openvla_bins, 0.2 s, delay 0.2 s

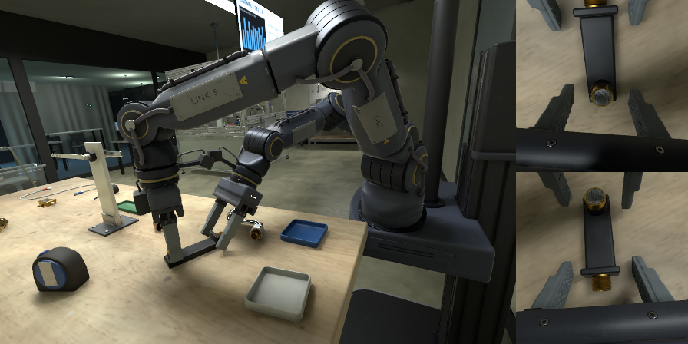R -90 133 495, -46 87 -16, -58 -16 80, 65. L -158 136 444, 9 96 26, 45 19 -87, 60. Camera 267, -8 -96 -26

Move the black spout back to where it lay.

132 121 130 128 128 128 150 128 125 128 128 125 127 139
